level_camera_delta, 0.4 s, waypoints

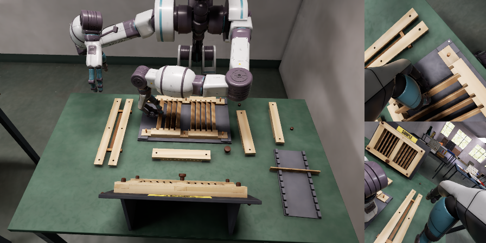R -377 776 921, 0 100 0, -3 0 -100, 119, tips 21 -14 152, 30 130 154, 6 130 155. L -128 1015 921, 67 73 -11, 74 -67 1, 1, tips 21 -47 153, 34 -67 155, 9 -69 154. Base. Camera 1055, 0 76 65, 100 0 0

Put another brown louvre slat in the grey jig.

R500500500t500500500i500500500m500500500 L500500500500500500504t500502500i500498500m500498500 B500500500
